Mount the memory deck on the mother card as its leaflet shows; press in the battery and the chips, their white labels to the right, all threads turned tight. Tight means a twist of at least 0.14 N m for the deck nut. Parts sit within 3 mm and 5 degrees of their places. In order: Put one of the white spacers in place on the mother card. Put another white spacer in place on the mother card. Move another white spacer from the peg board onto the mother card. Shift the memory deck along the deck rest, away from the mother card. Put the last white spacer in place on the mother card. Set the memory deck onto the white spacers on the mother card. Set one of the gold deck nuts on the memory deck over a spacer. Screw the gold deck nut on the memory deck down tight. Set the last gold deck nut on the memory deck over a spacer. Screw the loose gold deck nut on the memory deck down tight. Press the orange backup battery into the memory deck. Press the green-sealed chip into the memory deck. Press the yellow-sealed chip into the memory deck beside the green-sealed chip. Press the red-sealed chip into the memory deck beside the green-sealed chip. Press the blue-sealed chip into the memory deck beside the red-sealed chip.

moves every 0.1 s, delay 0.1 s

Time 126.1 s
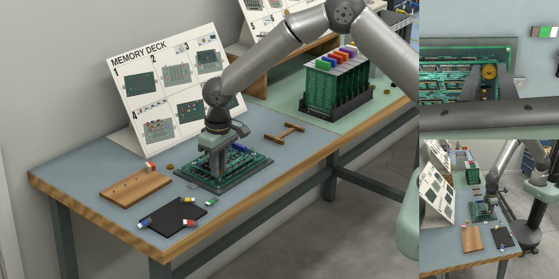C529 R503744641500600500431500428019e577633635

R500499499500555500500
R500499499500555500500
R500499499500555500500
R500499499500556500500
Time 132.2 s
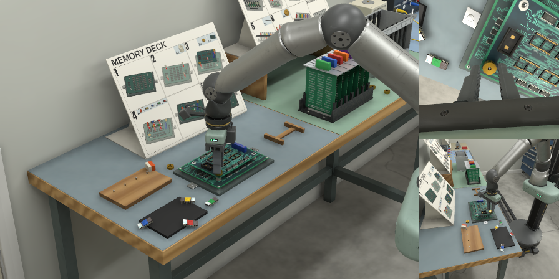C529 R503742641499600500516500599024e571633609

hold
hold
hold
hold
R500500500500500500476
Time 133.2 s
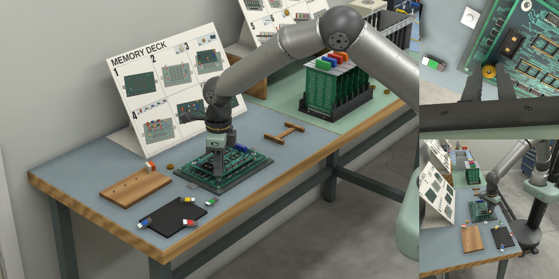C529 R503744641500600500516500599018e571633610

R500500500500540500500
R500500499500548500500
R500500499500550500500
R500500499500550500500
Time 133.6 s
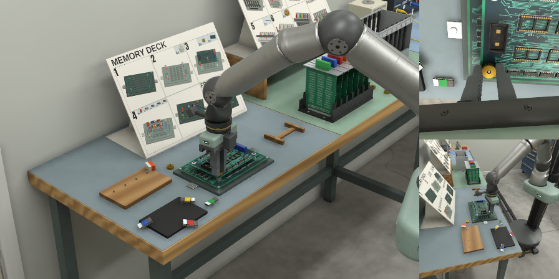C529 R503744641499600500563500578018e570635605

R500500500499550500500e495509482
R500500500499551500500
R500500499500551500500
R500500499500551500500
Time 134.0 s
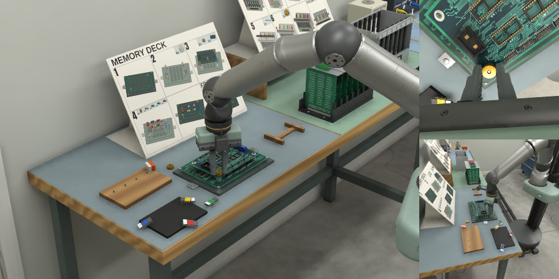C529 R503744641500600500599500513018e567638598

R500500500500551500500
R500500501500552500500
R500500500500551500500
R500501500500551500500e495513485
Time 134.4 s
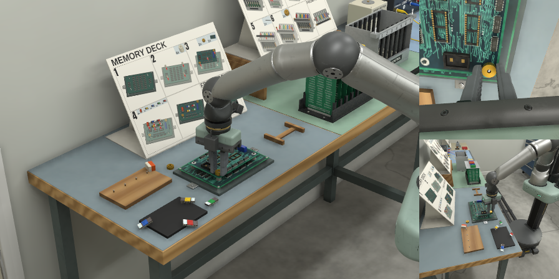C529 R503744641500600500581500441019e566642592

R500501500500549500500
R500501500500536500500
R501501500500521500500
R501501500500510500500
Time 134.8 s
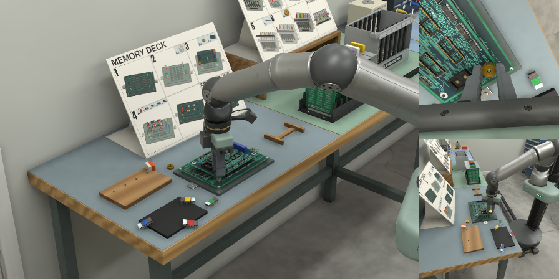C529 R503744641500600500527500404019e564646586

R500501500500504500500
hold
hold
R500501500500500500510
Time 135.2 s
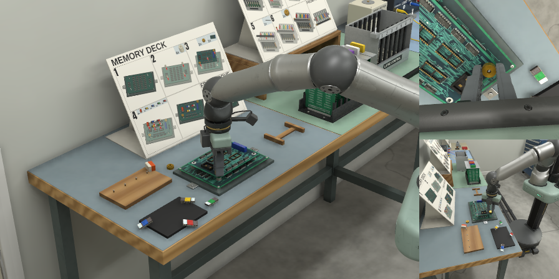C529 R503744641500600500518500402019e564647586

R500501500500500500508
hold
hold
R500495500
